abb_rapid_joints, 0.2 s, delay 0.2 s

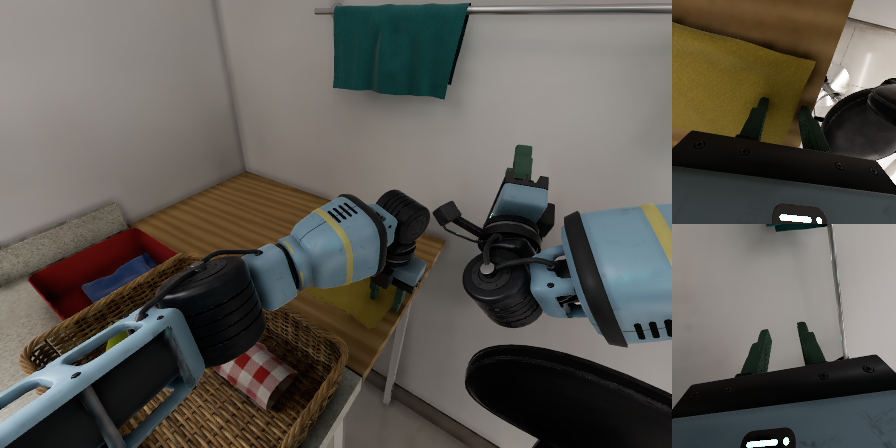R joints 134 24 -132 110 -7 -100 34, 627 -183 1209, 90 -23 37, -36 10 93, 36. L joints 95 -6 -72 45 64 -93 21, 596 -14 913, 2 3 -100, -44 -90 -3, 41. Torso joints 459. Base. Head 10 35. Camera 167 15 1393, 81 14 -57, 17 -99 0
T_ROB_R: MoveAbsJ [133.9,24.3,-132.1,109.8,-6.7,-100.5,34.1], vmax, fine, tool0;
T_ROB_R: g_MoveTo 36.1;
T_ROB_L: MoveAbsJ [94.9,-6.0,-72.0,44.6,63.7,-92.8,21.2], vmax, fine, tool0;
T_ROB_L: g_MoveTo 40.8;
Set_torso [458.9];
Set_base [0.0,0.0,0.0];
Set_head [9.9,35.0];

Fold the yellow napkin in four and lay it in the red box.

T_ROB_R: MoveAbsJ [133.9,24.3,-132.1,109.8,-6.7,-100.4,34.1], vmax, fine, tool0;
T_ROB_L: MoveAbsJ [94.9,-5.6,-72.0,44.1,63.6,-92.8,20.3], vmax, fine, tool0;
T_ROB_L: g_MoveTo 28.0;
Set_head [9.8,34.8];
